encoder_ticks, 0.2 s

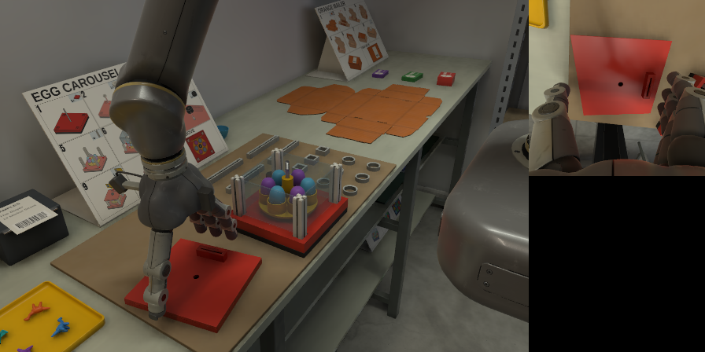R joints -16 41 5 113 -27 32 106, 524 148 863, 2 -9 -100, 23 -97 9, 152, tips 0 -92 176, 30 89 178, 0 90 178, -30 90 178. Torso joints 820. Base. Camera 87 510 1314, 53 -70 -48, -81 -59 -4
1866,2511,2110,3338,1737,2417,3252,152,0,-92,176,30,89,178,0,90,178,-30,90,178,820,0,0,2048

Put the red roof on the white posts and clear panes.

1859,2538,2101,3334,1739,2392,3264,152,0,-92,176,30,90,179,0,90,178,-30,89,178,820,0,0,2048
